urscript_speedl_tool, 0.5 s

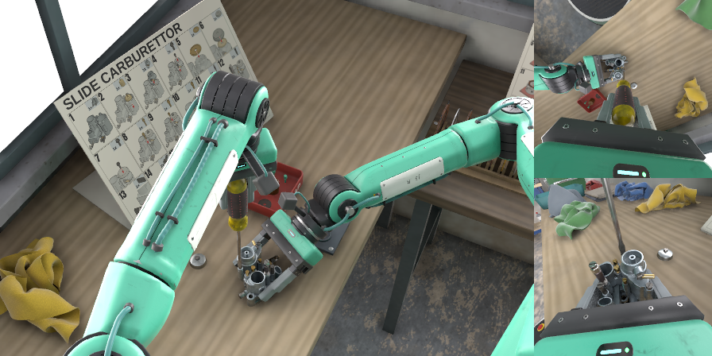R -33 1033 648, -73 47 -49, -56 0 83, 75. L -53 798 645, -3 100 7, -95 -1 -32, 31. Base. Camera 1053, -1 76 65, 100 1 0

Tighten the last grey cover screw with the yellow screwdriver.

speedl(in_tool([0.000, 0.000, 0.000, 0.00, 0.00, 0.00]), a=5) # right
rq_move(104) # right
speedl(in_tool([0.000, 0.001, -0.012, -0.08, 0.01, -1.18]), a=5) # left
rq_move(255) # left
set_base([0.000, 0.000, 0.000])
